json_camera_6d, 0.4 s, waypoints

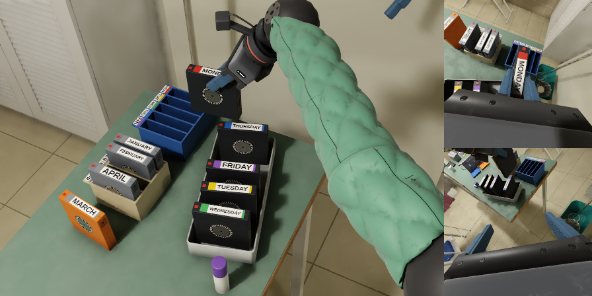R 304 -295 1050, -62 73 28, -34 -58 74, 110. L -9 -129 998, -58 33 74, 36 -72 60, 22. Camera 887, -7 -66 -75
{"right": {"position": [0.304, -0.295, 1.050], "rotation": [-0.707, -0.367, -0.605, -0.339, -0.576, 0.744], "gripper": 0.110}, "left": {"position": [-0.009, -0.129, 0.998], "rotation": [-0.732, -0.614, -0.297, 0.359, -0.717, 0.597], "gripper": 0.022}}

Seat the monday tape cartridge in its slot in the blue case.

{"right": {"position": [0.305, -0.295, 1.050], "rotation": [-0.705, -0.367, -0.606, -0.339, -0.577, 0.744], "gripper": 0.110}, "left": {"position": [-0.074, -0.203, 1.095], "rotation": [-0.683, -0.689, -0.243, 0.484, -0.676, 0.556], "gripper": 0.000}}
